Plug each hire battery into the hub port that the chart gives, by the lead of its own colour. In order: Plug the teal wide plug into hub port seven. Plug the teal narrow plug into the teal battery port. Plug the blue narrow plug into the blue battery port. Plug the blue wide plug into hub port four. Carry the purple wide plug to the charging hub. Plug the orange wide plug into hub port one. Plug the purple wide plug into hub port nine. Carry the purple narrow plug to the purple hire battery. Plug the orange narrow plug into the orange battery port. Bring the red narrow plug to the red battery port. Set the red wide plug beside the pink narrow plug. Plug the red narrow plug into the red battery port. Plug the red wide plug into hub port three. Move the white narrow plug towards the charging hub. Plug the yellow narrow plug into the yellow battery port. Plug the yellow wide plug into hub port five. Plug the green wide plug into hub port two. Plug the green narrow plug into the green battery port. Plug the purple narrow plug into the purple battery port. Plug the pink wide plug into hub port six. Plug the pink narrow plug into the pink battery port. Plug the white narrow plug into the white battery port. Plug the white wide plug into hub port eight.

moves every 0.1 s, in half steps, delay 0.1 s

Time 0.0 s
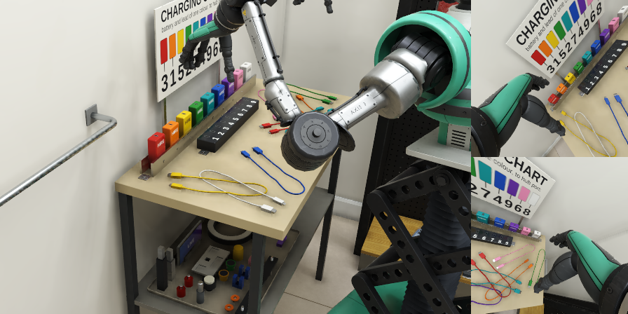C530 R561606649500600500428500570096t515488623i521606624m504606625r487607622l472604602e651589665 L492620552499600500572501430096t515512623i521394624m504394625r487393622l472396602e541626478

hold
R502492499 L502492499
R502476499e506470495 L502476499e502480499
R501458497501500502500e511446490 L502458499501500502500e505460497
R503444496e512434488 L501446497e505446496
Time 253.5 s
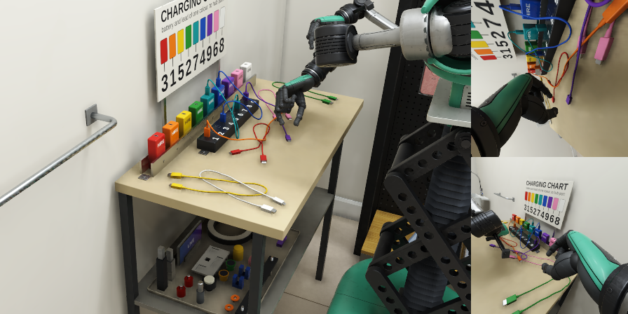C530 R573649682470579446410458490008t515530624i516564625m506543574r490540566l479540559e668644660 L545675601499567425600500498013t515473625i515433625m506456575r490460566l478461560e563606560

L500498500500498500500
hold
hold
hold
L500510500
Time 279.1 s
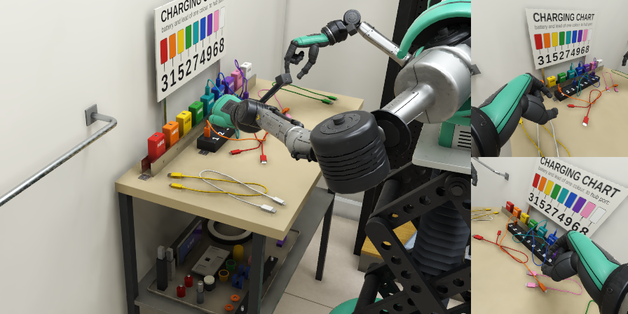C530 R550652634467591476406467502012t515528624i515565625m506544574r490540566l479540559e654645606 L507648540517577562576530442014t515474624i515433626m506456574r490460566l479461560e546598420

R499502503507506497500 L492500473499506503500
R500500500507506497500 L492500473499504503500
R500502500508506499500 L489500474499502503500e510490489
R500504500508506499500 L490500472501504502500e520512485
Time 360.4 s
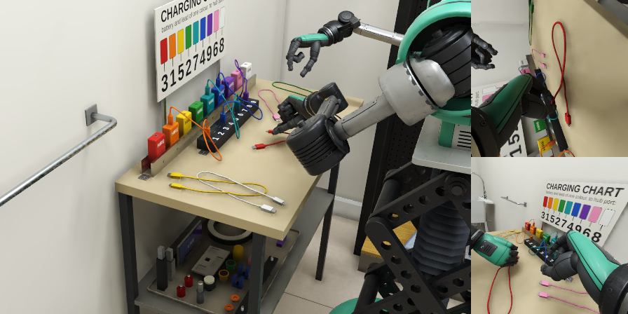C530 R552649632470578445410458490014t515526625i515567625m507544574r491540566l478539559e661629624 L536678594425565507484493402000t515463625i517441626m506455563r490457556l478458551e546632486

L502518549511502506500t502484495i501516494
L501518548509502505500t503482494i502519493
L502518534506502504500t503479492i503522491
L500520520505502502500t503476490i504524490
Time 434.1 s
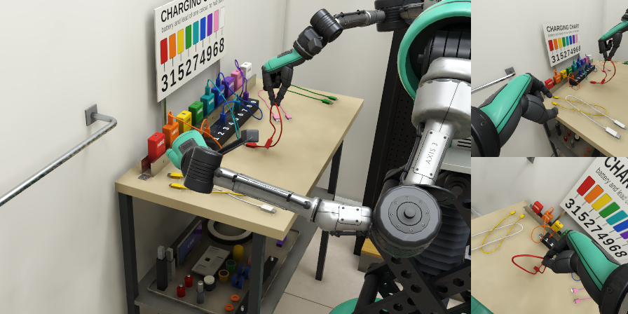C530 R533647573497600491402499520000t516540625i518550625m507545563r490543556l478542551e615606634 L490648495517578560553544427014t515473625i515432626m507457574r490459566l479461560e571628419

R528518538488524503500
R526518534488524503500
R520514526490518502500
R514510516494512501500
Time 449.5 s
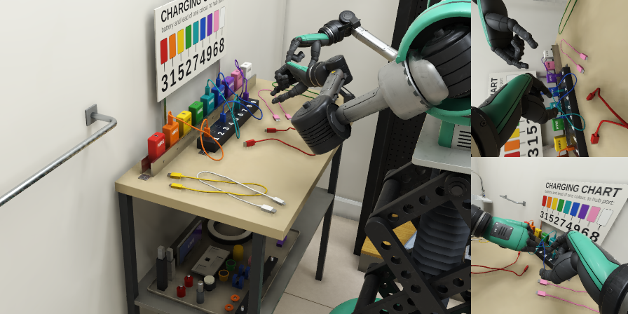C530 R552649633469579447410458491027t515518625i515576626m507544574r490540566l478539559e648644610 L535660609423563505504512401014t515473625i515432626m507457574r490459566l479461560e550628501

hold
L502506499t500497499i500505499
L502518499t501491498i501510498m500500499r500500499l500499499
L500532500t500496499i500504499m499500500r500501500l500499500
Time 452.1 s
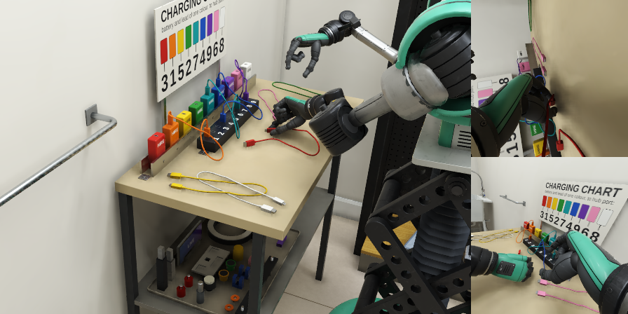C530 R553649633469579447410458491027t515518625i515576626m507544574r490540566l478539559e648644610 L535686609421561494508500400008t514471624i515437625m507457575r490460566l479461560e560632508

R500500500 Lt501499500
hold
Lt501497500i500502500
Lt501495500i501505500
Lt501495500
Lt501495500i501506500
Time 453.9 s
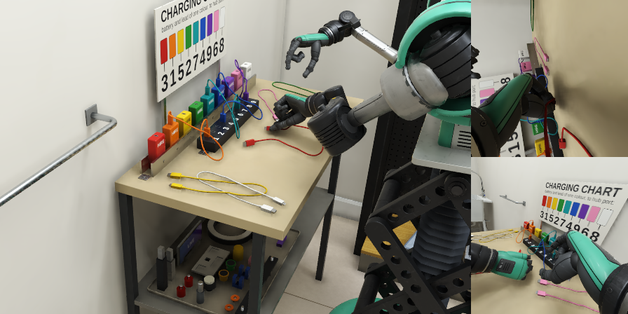C530 R552649633469579447410458491027t515518625i515576626m507544574r490540566l478539559e648644610 L535684609421561494508500400000t512462625i518446626m507456569r490460561l479460556e559632507

L500472500m500500497l500500498
L500480500m500500497r500499498l500499498
Ll500499498
hold
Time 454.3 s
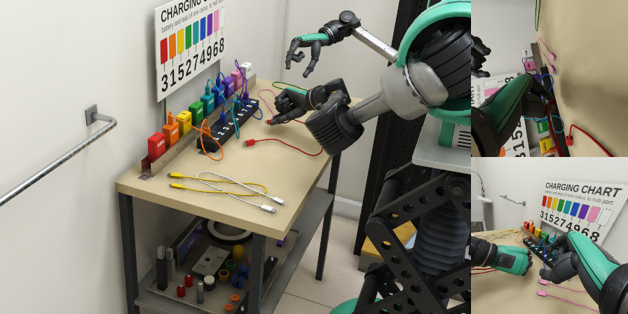C530 R553649633469579447410458491027t515518625i515576626m507544574r490540566l478539559e648644610 L535679609421561494508500400000t512463625i517445626m507456565r490459558l479460553e558631506

Lm500499499r499499499l500499499
hold
hold
L495490489501496497500
L490482476502490495500
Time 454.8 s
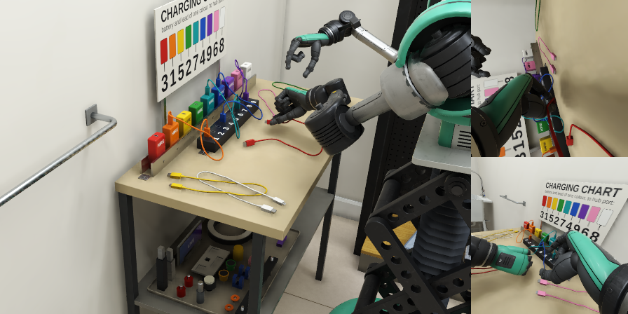C530 R553649633469579447410458491027t515518625i515576626m507544574r490540566l478539559e648644610 L535679609421561494508500400000t512463625i517445626m507456564r490458557l478458552e558631506

L481474456505482491500e478502470
L476472441507474486500e474504461
L469476429508470483500t504488496i502513495r500499499
L465486421508468483500t504486496i502515495m500500499
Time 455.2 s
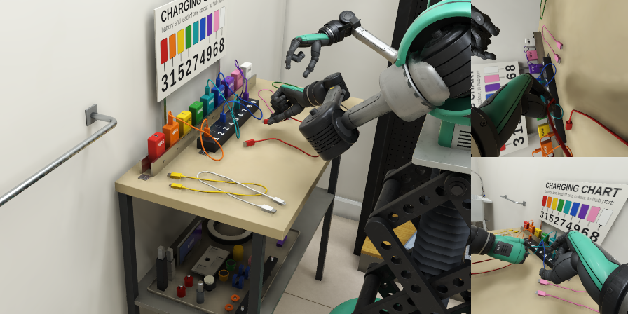C530 R553649633469579447410458491027t515518625i515576626m507544574r490540566l478539559e648644610 L532675600426566487520503402000t512463625i517445626m507455564r490458557l478458552e553632500

L464490418508466483500t504484495i502517494
L462492418508464483500t504483494i503519493
L462494418510464483500t504480493i503520492l500500499
L462494418509466481500t504479492i501521491e489506446
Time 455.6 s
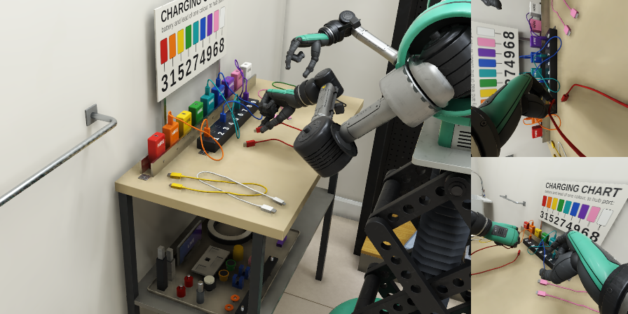C530 R553649633469579447410458491027t515518625i515576626m507544574r490540566l478539559e648644610 L525672583440576476543505410000t512463625i519447626m507455563r490457556l478458552e550635489

L464494418507466482500i495518492e489502446
L464494418508466483500i498518492e494502448
L462494418508464483500e497504449
L460492424508466483500
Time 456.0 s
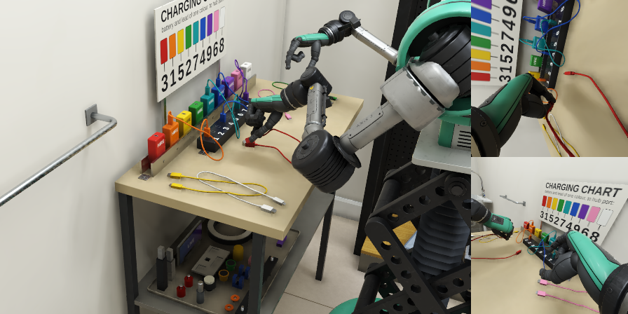C530 R552649633469579447410458491027t515518625i515576626m507544574r490540566l478539559e648643610 L518672565458585469564504423000t505459623i519449626m507455563r490457556l478458551e549636477

L459488437511466484500t513484495i503516493
L456480454514466487500t513486496i503514494
L450472476516466491500t513487497i502512495
L447466493516466493500t512491499i500507497
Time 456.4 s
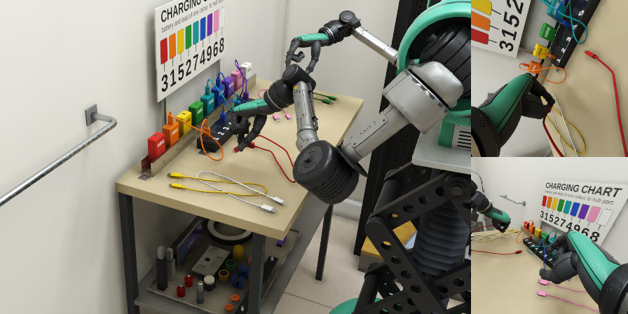C530 R553649633469579447410458491027t515518625i515576626m507544574r490540566l478539559e648644610 L511670553474591468580502440000t503460623i517451625m507455563r490457556l478458551e549637468

L445462505517466495500
L445464505517466495500l501500501
L445464505518466496500
L445462505520466496500e485482526
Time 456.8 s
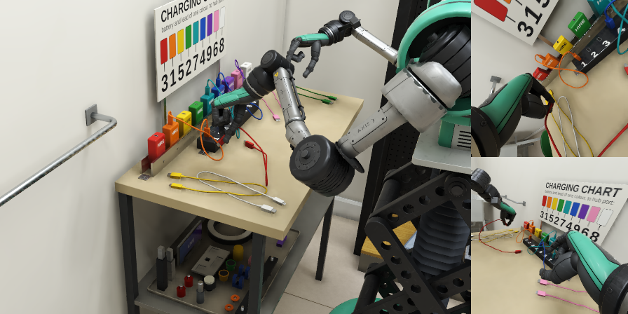C530 R553649633469579447410458491027t515518625i515576626m507544574r490540566l478539559e648644610 L499662552488596476593503465000t505462624i517449625m507455563r490457556l478458551e547635473

L446462502520466496500
L446462502520468496500
L446462502518468496500
L447462504518466496500e479472527
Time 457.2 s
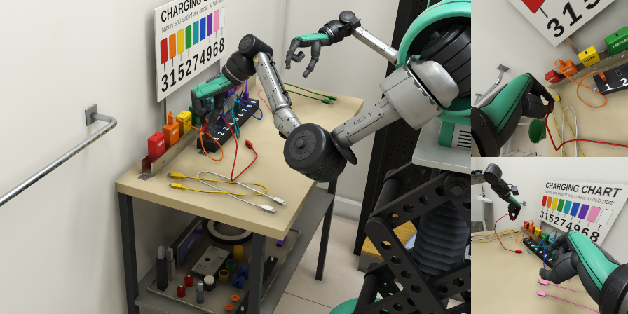C530 R553649633469579447410458491027t515518625i515576626m507544574r490540566l478539559e648643610 L489655553495599487599503486000t505462624i517449625m507455563r490457556l478458551e544632479

L451466504518466496500e476466519
L457472502519466498500e481472517
L465478500519466503500
L476486500518466507500
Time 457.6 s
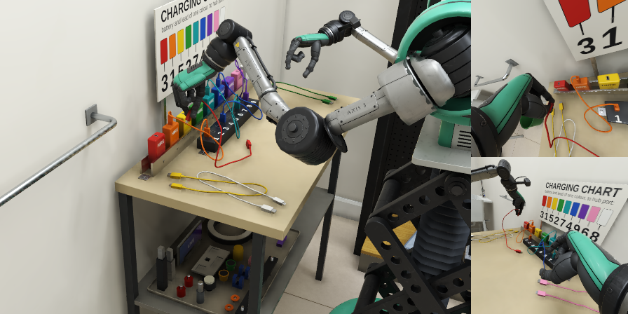C530 R552649633469579447410458491027t515518625i515576626m507544574r490540566l478539559e648643610 L477648554500600502599499514000t505462624i517449625m507455563r490457556l478458551e540626484

L480490500518466507500
L482492499517466508500
L484492498517466508500
L485492500517466510500
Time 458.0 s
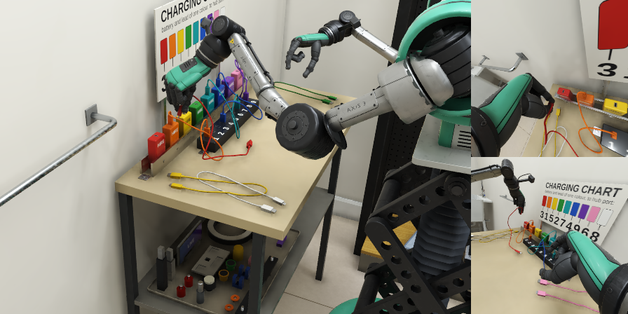C530 R553649633469579447410458491027t515518625i515576626m507544574r490540566l478539559e648644610 L473645554495599514594500535000t505462624i517449625m507455563r490457556l478458551e541625487

L483494501517466510500
L483494501517466510500
L485492500516466511500
L485492500515466513500
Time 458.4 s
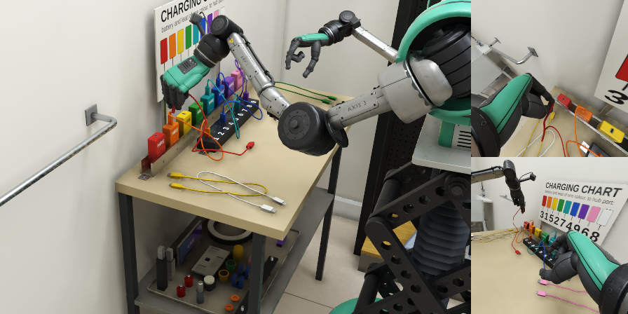C530 R553649633469579447410458491027t515518625i515576626m507544574r490540566l478539559e648644610 L468644555482595525580499560000t505462624i517449625m507455563r490457556l478458551e542626491

L486492502513466514500
L486492502511466515500
L484492503512466517500
L484494503512466517500
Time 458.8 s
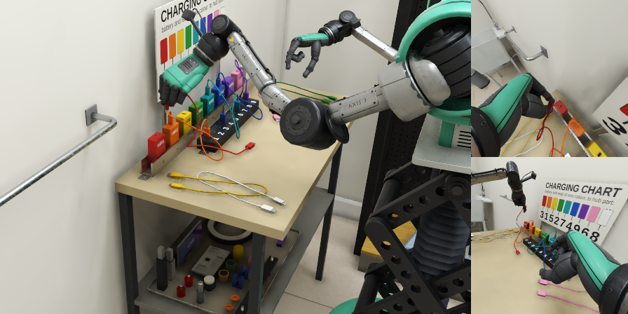C530 R553649633469579447410458491027t515518625i515576626m507544574r490540566l478539559e648644610 L465642555469591527565499576000t505462624i517449625m507455563r490457556l478458551e543625495

L486494502511468515500
L486496504509468516500e494478520
L490508502508472514500e490476511
L492522501507478512500e492482508
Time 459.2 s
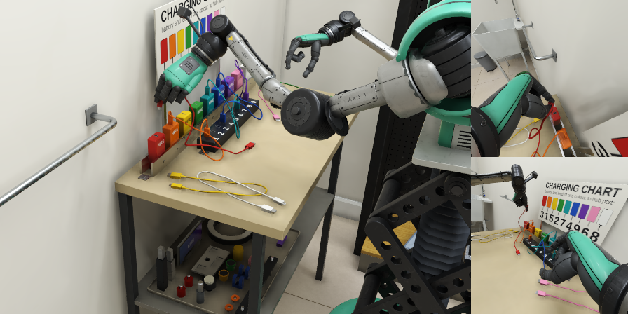C530 R553649633469579447410458491027t515518625i515576626m507544574r490540566l478539559e648644610 L460641556450583524542499591000t505462624i517449625m507455563r490457556l478458551e544622500

L496538502506484508500e498490505
L500552500502488505500e499498503
L500556500502492504500e499500503
L500554500501494502500e499498503
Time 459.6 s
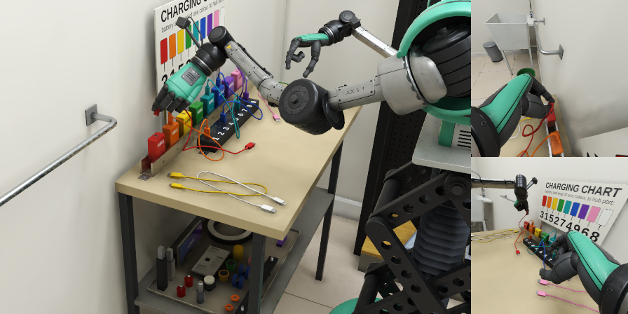C530 R553649633469579447410458491027t515518625i515576626m507544574r490540566l478539559e648643610 L459648556442579520530498595000t505462624i517449625m507455563r490457556l478458551e543619502

L501538502501496502500t510487497e500496504
L502524499t510488497e500498504
L502512499502498499500e501498502
hold
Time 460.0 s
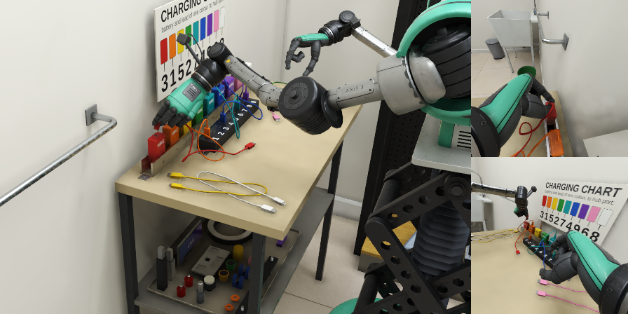C530 R552649633469579447410458491027t515518625i515576626m507544574r490540566l478539559e648644610 L459657556439578518526498596000t505462624i517449625m507455563r490457556l478458551e543619502

L500500500500500500500
hold
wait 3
L497502499513490494500e494488501
L496504495524482490500
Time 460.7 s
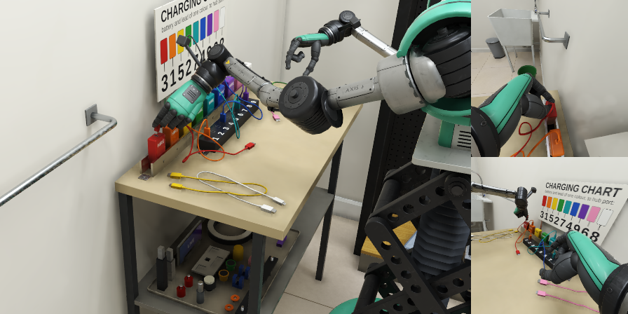C530 R553649633469579447410458491027t515518625i515576626m507544574r490540566l478539559e648644610 L459658556440578518526497597000t505462624i517449625m507455563r490457556l478458551e543618503

L493502494527478488500e487478501
L494504496527478486500e487476501
L497500497517486490500
L499500498
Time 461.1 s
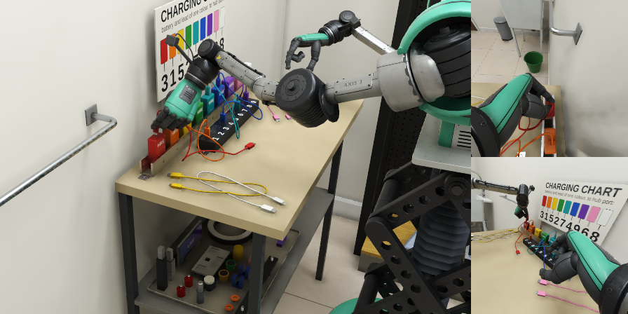C530 R552649633469579447410458491027t515518625i515576626m507544574r490540566l478539559e648644610 L458658555443578524511478597000t505462624i517449625m507455563r490457556l478458551e540614503

hold
hold
hold
L501502502493502505500
